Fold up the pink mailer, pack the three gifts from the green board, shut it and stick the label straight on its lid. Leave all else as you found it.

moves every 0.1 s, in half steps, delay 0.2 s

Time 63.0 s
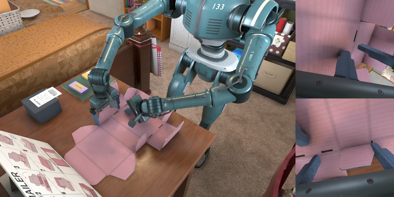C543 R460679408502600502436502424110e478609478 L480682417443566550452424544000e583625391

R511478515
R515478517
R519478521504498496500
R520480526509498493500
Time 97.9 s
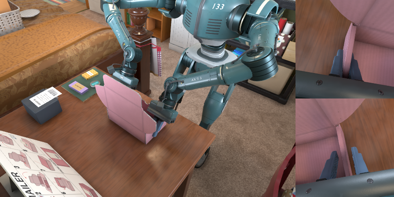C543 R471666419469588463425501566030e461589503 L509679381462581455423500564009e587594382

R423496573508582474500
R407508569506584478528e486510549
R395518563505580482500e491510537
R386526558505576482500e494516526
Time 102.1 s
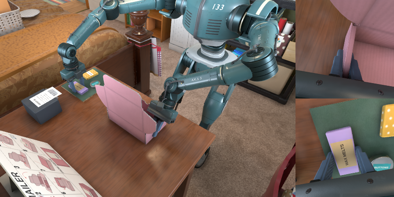C543 R416680455501600500560500580045e458602513 L509679381462581455423500564009e587594382

R500498502
hold
hold
R504466498500496500500 L500494500500500500521
R515434493500486500500 L502490502
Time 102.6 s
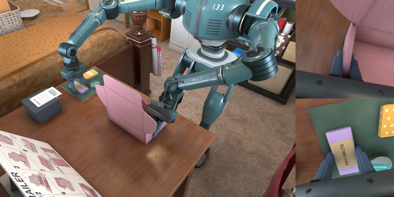C543 R417680455501600500560500580045e458602513 L509679381462581455423500564009e587594382

R539432485500466500500 L502490502
R566450475500444500500 L502494500
R583464468500428498500e499474508 L506478506
R593470465500420498500e500478496 L513454517504500496500
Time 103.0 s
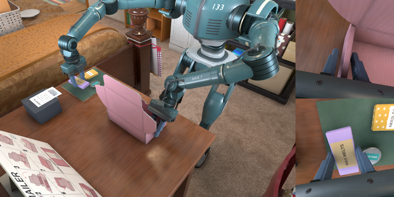C543 R421669453500600500549500587045e457596517 L509677382462581455423500564030e588593382

R597472463500416498500e503482490 L518432523517500487500
R595474461500418498500e505480482 L523422522532496478500
R593478459500424498500 L523430512545486481503
R594480451500430498500 L520440499555476488500
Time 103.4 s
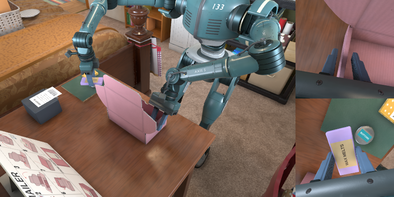C543 R441662446500600500491500600045e457591517 L511668385466585460423500564030e591586382

R589488434500448498500 L521456487556466498500
R584496422500462498500e526500424 L520464479556458506500
R582498414500470498500e534502414 L520466473555452510500
R583500412500474498500e542506413 L520466473555452510500
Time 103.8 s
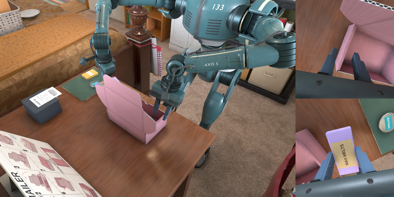C543 R461658434500600501443499582045e459589508 L516655385478597490413485547033e600581379

R582502414498478500500e550506411 L518468473553454510500
R582504414498482500500e558510414 L518468473554454508500
R584506416500488500500e568516413 L520466475556452508500
R584510420e576516419 L520466475553454510500
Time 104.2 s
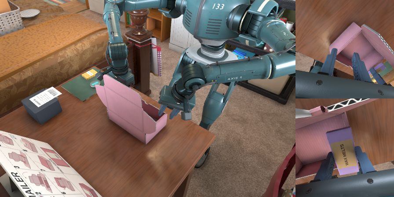C543 R480658415500600501427500568045e469590488 L521647379468592521406467503033e612587377

R580512426498500500500e577516427 L518470477549458510500
R565510438 L513476481542466507500
R536506467 L507486488524480504500
R511502491
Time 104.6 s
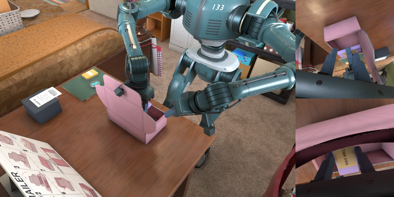C543 R498660397500600501423500564045e485594470 L525640374451576542415469458033e622592376

hold
hold
hold
hold
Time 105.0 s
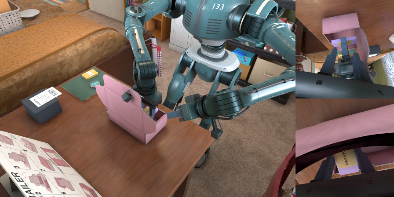C543 R503661393500600500423500564045e490595466 L526638372446571546420473447033e624593376

L500500502
hold
hold
R498532500
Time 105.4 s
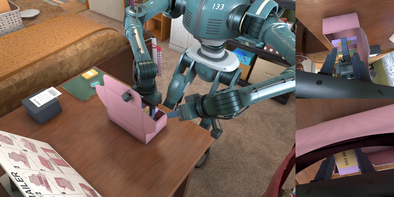C543 R503661393500600500423500564045e490595466 L526638372446571546420472447033e624593376

R498564498
R500578498 L500500500
R500572498
R500552502
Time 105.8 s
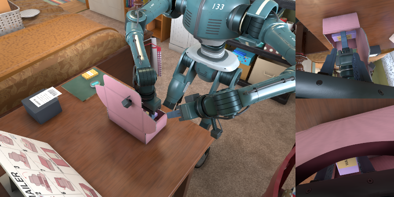C543 R503670392500600500423500564045e491599465 L526638372446571546420472447033e625593376

R500530502
R500516500
R502510498500498500506
hold
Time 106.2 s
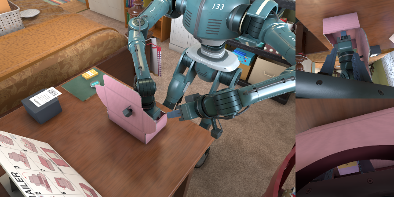C543 R503680393500600500423500564045e494607465 L526638372446571546420472447033e625593376

hold
hold
R498492500
R498460500e490468499
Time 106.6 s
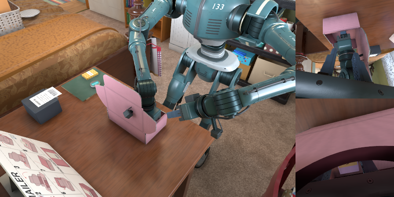C543 R503681392500600500423500564051e494607464 L526638372446571546420472447033e625593376

R498424500
R494402506
R485404515500502500500
R461432539
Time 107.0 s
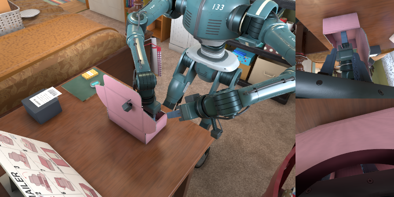C543 R503669392500600500423500564051e492601465 L526638372446571546420472447033e625593376

R437466564e427466561
R420488580e420478576
R414498586502502500500e426488585
R413500588e436490584
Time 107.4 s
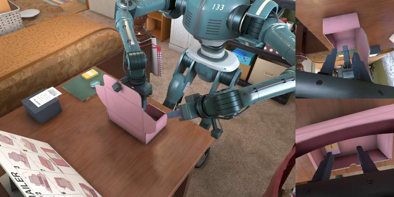C543 R492657403500600500423500564051e480591474 L526638372446571546420472447033e625593376

R413500588e444490588
R413500588500502498500e452494589
R413500588
R417504590502502500500
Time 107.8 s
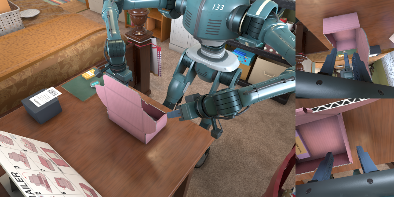C543 R473657422500600500424500565051e465589493 L526638372446571546420472447033e625593376

R419510594502502500514
R425516595502502500500e480506589
R429520597500504500500e486506587
R431522599e492508588
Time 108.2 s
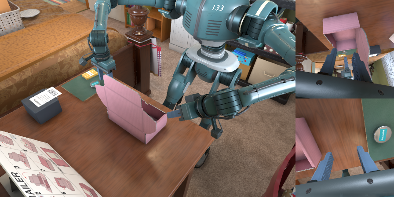C543 R454658443500600500425500566057e457590514 L526638372446571546420472447033e625594376

R433522599502502500500e498512582
R431520599502502500500e504506581
R431520597500504500500
R438518588
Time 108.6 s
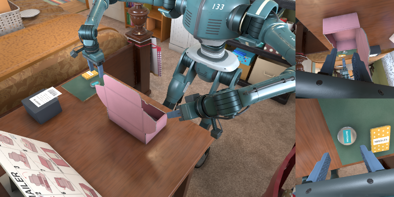C543 R439663465500600500427500568065e456591534 L526638372446571546420472447033e625593376

R451516573
R471508542
hold
R500500500
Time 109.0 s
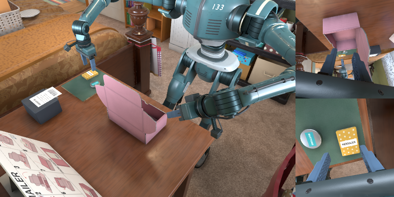C543 R426666483500600500428500569065e457593548 L526638372446571546420472447033e625593376

hold
R500504500
R500520500
R498536500
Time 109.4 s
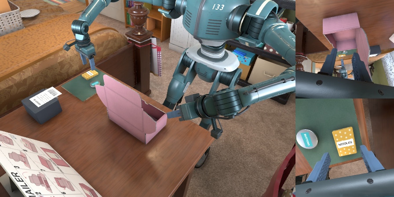C543 R426667484500600500428500569065e458594549 L526638372446571546420472447033e625593376

R498544500
R498544500
R500534500
R500524500
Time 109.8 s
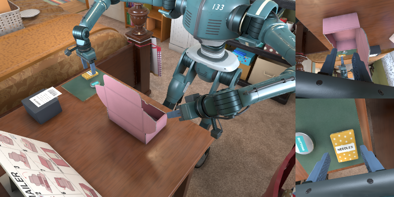C543 R426675484500600500428500569065e457596548 L526638372446571546420472447033e625593376

R500516500
hold
R500502500
R500500500500500498497
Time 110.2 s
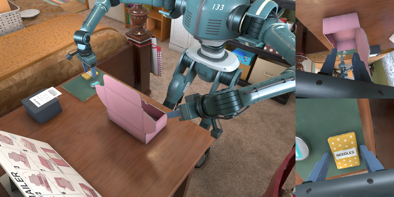C543 R426679484500600500428500569065e457598546 L526638372446571546420472447033e625593376

hold
R500500500500500500497
hold
R500500500500500500497
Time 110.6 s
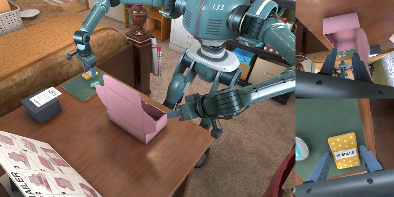C543 R426680484501600500428500569059e457598546 L526638372446571546420472447033e625593376

hold
R500500500500500500497
hold
R500500500500500500497
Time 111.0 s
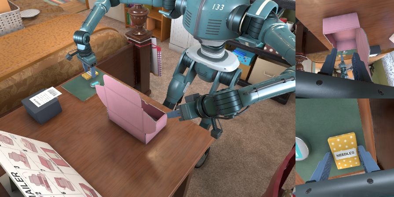C543 R426680484500600500428500569053e457598546 L526638372446571546420472447033e625593376

hold
R500500500500500500497
hold
R500500500500500500497
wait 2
R504466494e500482504
R511434483e500472504
R529432454e497476484
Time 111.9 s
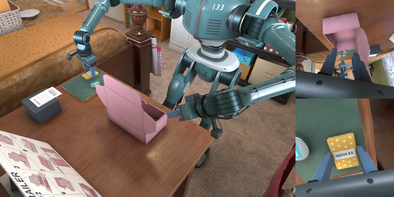C543 R426679484500600500428500569051e457598546 L526638372446571546420472447033e625593376

R549450427500498500500e493482457
R563464408500496500500e492482439
R569472403500496500500
R569474399
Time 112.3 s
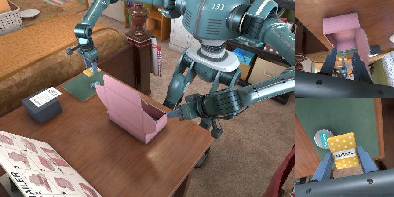C543 R434666471500600500427500568051e456593543 L526638372446571546420472447033e625593376

R569476399500496500500
R571478399500496500500e509490406
R573480399500498500500e517486405
R575486401500498500500e523494405
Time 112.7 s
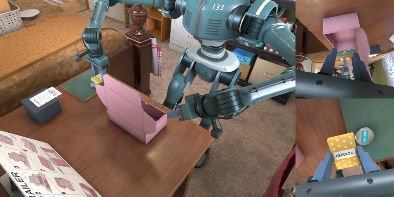C543 R450660449500600500425500566051e456591525 L526638372446571546420472447033e625593376

R579494403500498500500e529502408
R579500405498498500500e537500406
R579506407
R570512415
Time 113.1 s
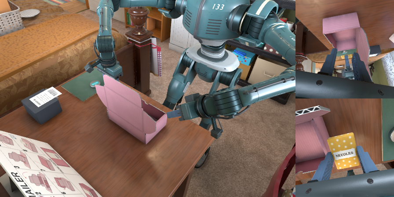C543 R467657427500600501424500565051e461589503 L526638372446571546420472447033e625593376

R557518430500498500500
R531514462
R511506489
hold
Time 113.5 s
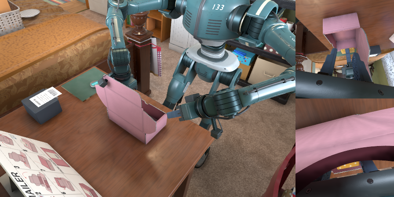C543 R481660410501600501423500564051e471592484 L526638372446571546420472447033e625593376

R498498500498500500500
R498504500
R498532502
R498562502
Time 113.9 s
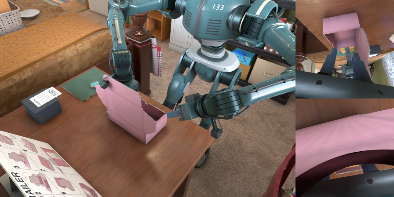C543 R482661410500600500423500564051e472593483 L526638372446571546420472447033e625593376

R500574502e507530492
R500572502
R500552500498500502500
R500534500
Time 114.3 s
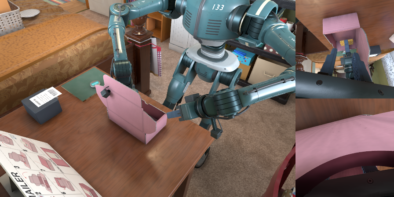C543 R481674410500600500423500564051e473598482 L526638372446571546420472447033e625593376

R500516500
R500508500500500500506
R500504500
hold
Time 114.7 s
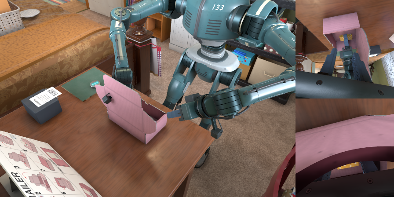C543 R481680410500600500423500564052e474603481 L526638372446571546420472447033e625593376

hold
R500492500
R498460500
R498426500
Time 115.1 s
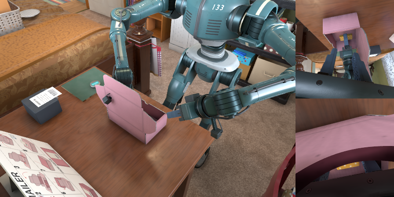C543 R481681410500600500423500564057e474603481 L526638372446571546420472447033e625593376

R496406504500496500500
R489404511502490500500e487446519
R469430536502476498500e473458542
R450462561500460498500e459474565
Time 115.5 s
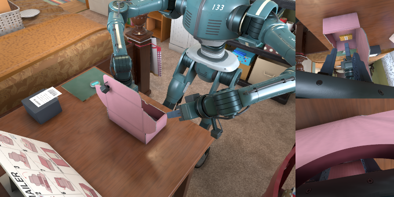C543 R480664411500600499422500563057e471596483 L526638372446571546420472447033e625593376

R434486577500448498500e456486579
R426496587500440498500
R425504589502436498500
R428508585502432498510
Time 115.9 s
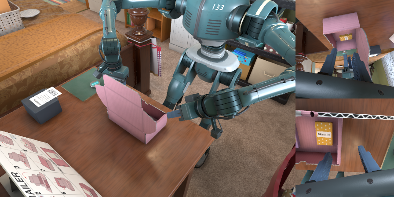C543 R469656425500600499406500534057e464589496 L526638372446571546420472447033e625593376

R430520581500426498500
R432526579500422498500e485508575
R434530577500420500500e489508565
R435530573500418500500e493510564
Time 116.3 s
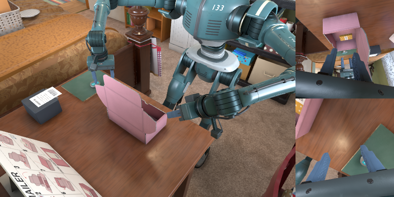C543 R452659443500600499402500481067e457591516 L526638372446571546420472447033e625594376

R441528568500426498500
R452522557500438498500
R474512532500464500500
R491504509
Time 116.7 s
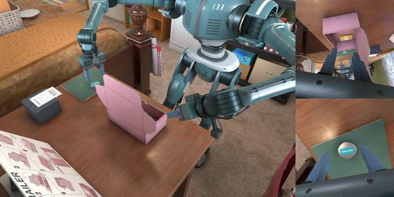C543 R439665459500600499428500431067e455594529 L526638372446571546420472447033e625593376

hold
hold
R500520500502500500500
R498538502
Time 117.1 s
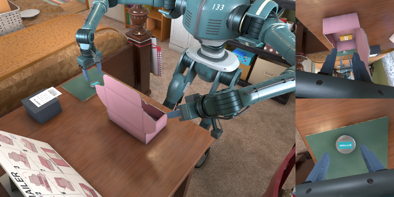C543 R437667462500600499436500423067e455595533 L526638372446571546420472447033e625593376

R498546502
R498542500
R500536500
R500526500
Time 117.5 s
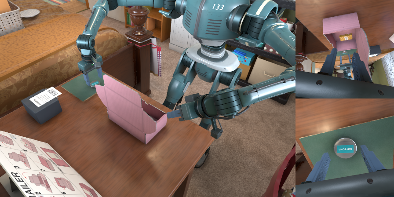C543 R436673462500600500436500423067e455597531 L526638372446571546420472447033e625593376

R500514500
R500506500
hold
hold
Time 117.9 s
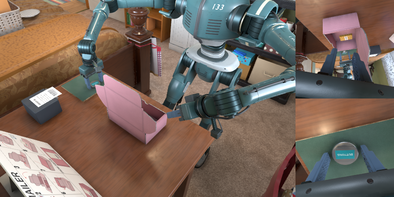C543 R436679462500600500436500423067e456600530 L526638372446571546420472447033e625593376

R500500500500498500497
hold
R500500500500500500497
hold
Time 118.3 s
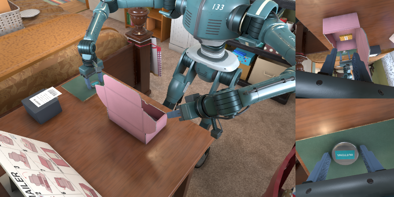C543 R436680462500600500436500423064e456600530 L526638372446571546420472447033e625593376

R500500500500500500497
hold
R500500500500500500497
hold
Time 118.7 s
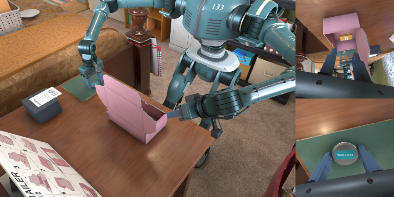C543 R436680462500600500436500423058e456600530 L526638372446571546420472447033e625593376

R500500500500500500497
hold
R500500500500500500497
hold
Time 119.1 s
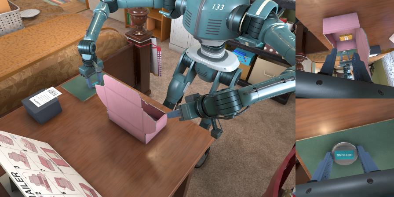C543 R436680462500600500436500423052e456600530 L526638372446571546420472447033e625593376

R500500500500500500497
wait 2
R506462494e498478500
R515428485
R539422459
R563436436
R580448420
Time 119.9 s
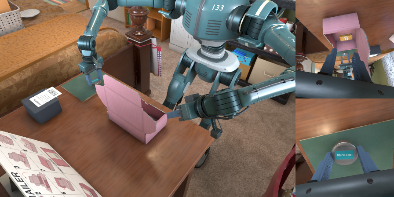C543 R438672460500600500436500423052e455596530 L526638372446571546420472447033e625594376

R587458412e512476423
R591472406 Le500496500
R589484406
R589494406
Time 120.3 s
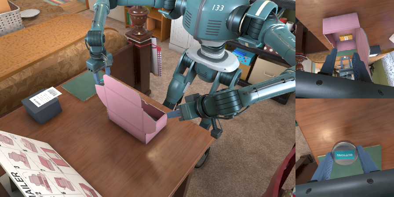C543 R454660444500600500436500423052e457591517 L526638372446571546420472447033e625594376

R589502404
R589504402500500502500
R589506404
R580512416498500500500e562514416
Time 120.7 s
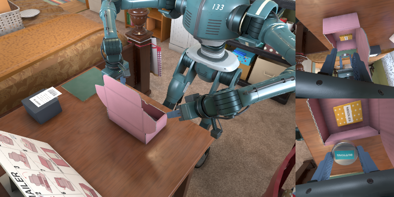C543 R474658423500600501436501423052e464591496 L526638372446571546420472447033e625593376

R567516431e559510430
R537512461
R511504489
hold
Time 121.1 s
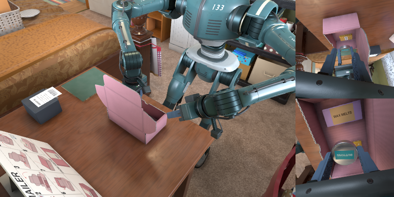C543 R492660404500600501436501423052e478594476 L526638372446571546420472447033e625593376

hold
hold
hold
R500532500
R502564498
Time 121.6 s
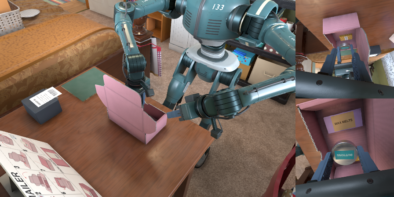C543 R494661402500600500436500423052e479594475 L526638372446571546420472447033e625593376

R502576498
R502570498
R502554500
R500532500
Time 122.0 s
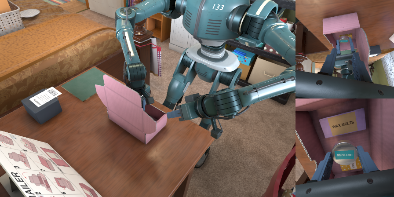C543 R494672402500600500436500423052e480601474 L526638372446571546420472447033e625593376

R500518500
R500508500500500502507
R500504500
hold
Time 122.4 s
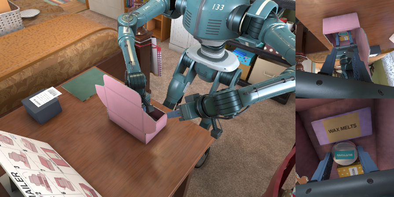C543 R494680402500600500436500423052e482606473 L526638372446571546420472447033e625593376

hold
R500494500
R500462500e492474505
R498426500e488452505
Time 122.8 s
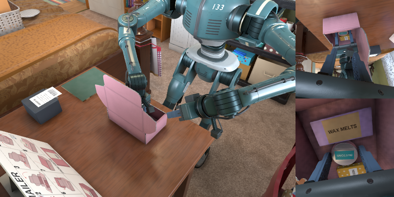C543 R494681402499600500436500423059e482606473 L526638372446571546420472447033e625593376

R496404502e485444509
R489396509e481446517 L498498500502498502500
R468410528e467450534 L486490499516496507500
R447430546500502498500e454458555 L472480496529494512500
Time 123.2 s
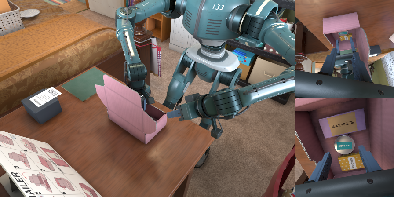C543 R494667402499600500436499423059e480597474 L526638372446571546420472447033e625593376

R432442559e449466567 L462476495539492515500e468540498
R423448563498500496497e451474575 L458472495543490517500e468558502
R420444552491500487500e452484579 L458472495545490519500e464564503
R417440538486500477497e460494575 L458470495547490521500e461562507
